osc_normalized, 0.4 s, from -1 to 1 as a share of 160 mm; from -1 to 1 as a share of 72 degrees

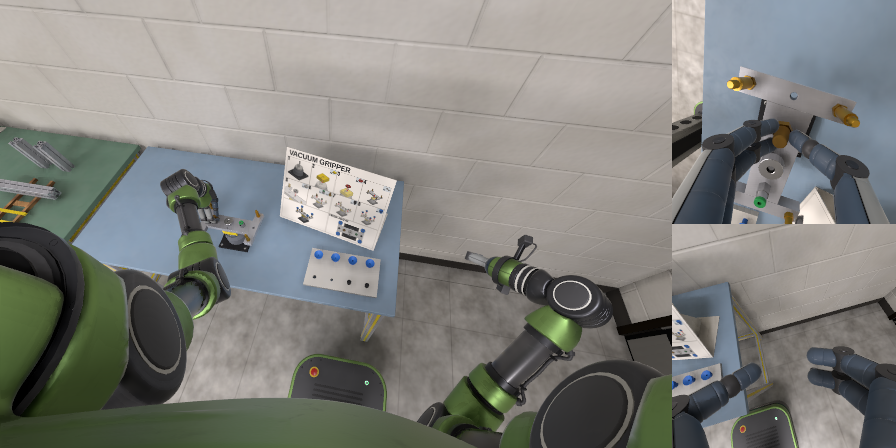R 443 -329 332, 59 -13 -80, -20 -98 1, 44, tips 0 -31 129, 12 30 131, -12 30 131. L 555 548 134, -12 -2 -99, 98 16 -12, 10, tips 0 14 145, 12 -14 147, -12 -13 146. Base. Camera 101 13 969, 51 9 -85, 18 -98 0

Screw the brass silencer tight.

[0.000, 0.000, 0.000, 0.000, 0.000, 0.000, 0.31, 0.000, 0.000, 0.000, 0.000, 0.000, 0.000, 0.000, 0.000, 0.000, -0.008, -0.015, 0.000, 0.001, 0.005, -0.673, 1.00, 0.000, 0.000, 0.000, 0.000, 0.000, 0.000, 0.000, 0.000, 0.000, 0.000, 0.000, 0.000]
